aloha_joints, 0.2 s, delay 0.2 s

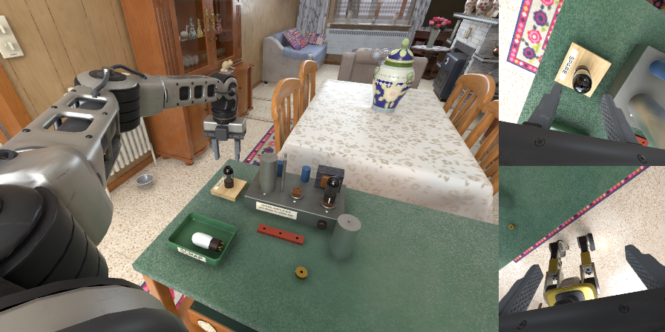R joints 154 32 -120 90 -39 101 -131, 370 -162 1257, 0 0 -100, 0 -100 0, 110. L joints 94 63 -107 55 -81 80 -153, 479 542 912, 0 0 -100, 59 -81 0, 52. Torso joints 411. Base. Head 45 35. Camera 102 63 1301, 57 58 -57, 71 -70 0
[1.639, 1.101, -1.869, 0.966, -1.406, 1.394, -2.670, 0.47, 2.680, 0.552, -2.087, 1.565, -0.683, 1.765, -2.291, 1.00, 0.411, 0.000, 0.000, 0.000, 0.793, 0.612]

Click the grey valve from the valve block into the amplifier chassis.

[1.584, 1.089, -1.867, 0.949, -1.395, 1.343, -2.676, 0.47, 2.679, 0.551, -2.087, 1.564, -0.683, 1.765, -2.291, 1.00, 0.411, 0.000, 0.000, 0.000, 0.792, 0.611]
